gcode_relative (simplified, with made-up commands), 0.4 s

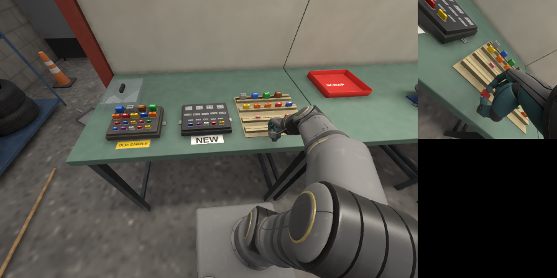R 386 -125 31, 0 0 -100, 100 -4 0, 5, tips 14 26 91, 16 50 91, 5 37 55. Base. Camera 14 152 505, 62 -5 -78, -8 -100 0

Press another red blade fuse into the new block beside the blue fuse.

G91 G1 X-0.2 Y0.5 Z0.0 A0.0 B-0.1 C0.5 S0.0
